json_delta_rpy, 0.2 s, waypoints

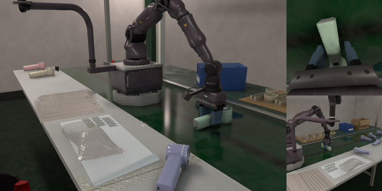R 450 57 768, 0 0 -100, -100 0 0, 50. Camera 1130 -602 1114, -84 47 -27, 49 87 -2

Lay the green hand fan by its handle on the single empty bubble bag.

{"arm": {"position": {"x": 0.0, "y": 0.0, "z": -5.0}, "rotation": {"roll": 0.0, "pitch": -0.1, "yaw": 0.0}}}
